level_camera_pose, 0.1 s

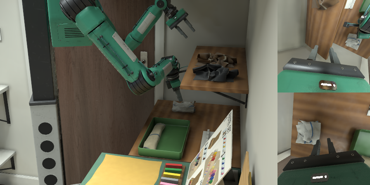R 210 725 1840, 30 95 10, 11 7 -99, 25. L 258 395 1917, 66 74 -16, -72 68 14, 40. Base. Camera 1629, 0 35 94, 100 1 0
R552681710530595510511507401025 L564599729566574484428568514040 B500500500

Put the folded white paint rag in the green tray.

R553683711530595510507508401046
